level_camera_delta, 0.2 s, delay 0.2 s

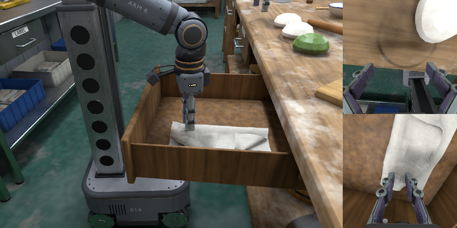R 35 379 557, 0 100 0, 14 0 -99, 24. L 355 225 1128, 0 100 0, 1 0 -100, 106. Camera 1079, -1 54 84, 100 3 0

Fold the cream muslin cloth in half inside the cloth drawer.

R493503492500462499503 L500500500500500500500
